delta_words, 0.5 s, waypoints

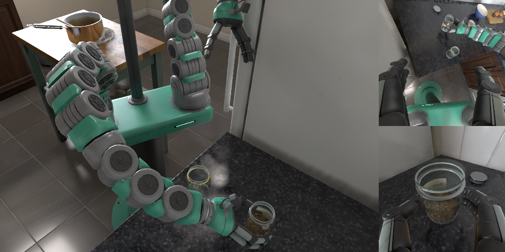R 179 678 401, 91 41 3, 3 0 -100, 57, tips 0 -38 145, 12 34 146, -12 38 146. L 114 417 786, 3 77 -63, -86 -30 -41, 126, tips 0 75 145, 12 -74 147, -12 -74 147. Camera 1663, 0 66 75, 100 0 0

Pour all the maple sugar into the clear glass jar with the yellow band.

R left 55 up 65 away 78 tipaway 12 cw 2 tipleft 5 close 15t500527493i500477495m500478496
